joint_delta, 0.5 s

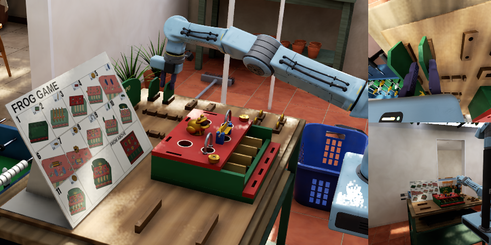R joints 3 72 -44 30 -107 -97 96, 779 -159 72, 9 0 -100, -100 1 -9, 23. Torso joints 532. Camera 147 1438 730, 31 -85 -42, -93 -36 5

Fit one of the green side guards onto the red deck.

R501500500498500499501477
